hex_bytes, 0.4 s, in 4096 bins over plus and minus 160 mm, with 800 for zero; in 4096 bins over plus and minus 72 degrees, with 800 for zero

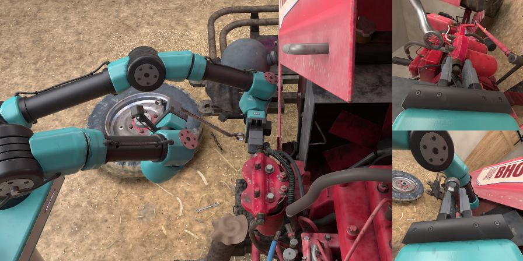R -139 878 890, 9 2 100, 64 -76 -4, 12. L 81 1074 902, -8 0 -100, -10 100 1, 23. Camera 1972, -6 74 67, 100 9 0

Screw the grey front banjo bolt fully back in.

800800801800800800FF77D077A8047F77FB31AFFF
